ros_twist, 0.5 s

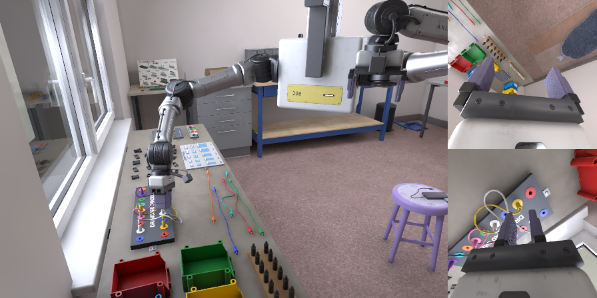R 616 -356 106, 25 14 -96, 92 28 28, 26. L 430 221 482, 0 0 -100, 0 100 0, 94. Base. Camera 1225 250 634, -80 -47 -37, -49 87 -4

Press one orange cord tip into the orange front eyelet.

right_twist: {linear: {x: -0.096, y: 0.038, z: -0.003}, angular: {x: 0.67, y: 0.06, z: -0.23}}
right_gripper: {position: 0.026}
left_twist: {linear: {x: 0.000, y: 0.000, z: 0.000}, angular: {x: 0.00, y: 0.00, z: 0.00}}
left_gripper: {position: 0.094}
cmd_vel: {linear: {x: 0.000, y: 0.000}, angular: {z: 0.000}}
